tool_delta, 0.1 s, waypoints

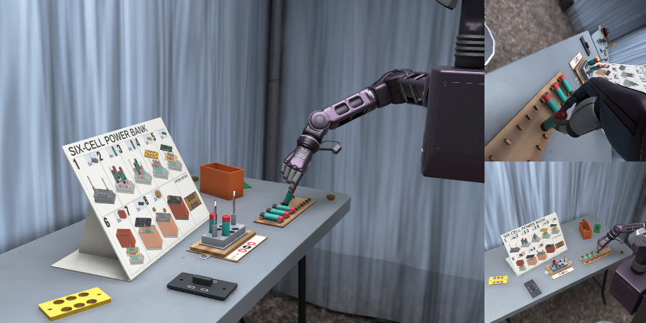R 156 437 1518, -27 96 11, -38 0 -93, 7, tips 12 26 105, 13 54 105, 6 37 60, -8 34 53, -18 33 48. Base. Camera 505, 1 23 97, 100 -3 0

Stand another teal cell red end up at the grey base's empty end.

R501500500500500500498t500502499i500498500m500500500r500500500l499500501 B500500500
